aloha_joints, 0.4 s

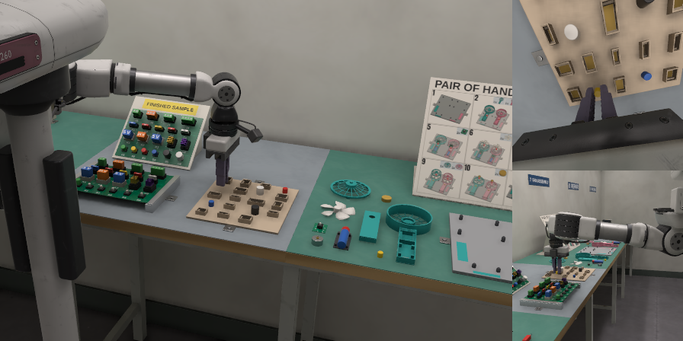R joints -24 99 95 93 82 85 24, 745 -207 835, 0 1 -100, -100 4 0, 12. Torso joints 558. Camera -449 -550 1427, 89 19 -41, 23 -97 5
[-0.416, 1.720, 1.663, 1.624, 1.431, 1.477, 0.422, 0.11, 0.558]

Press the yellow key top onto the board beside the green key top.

[-0.564, 1.772, 1.591, 1.749, 1.373, 1.521, 0.438, 0.00, 0.558]
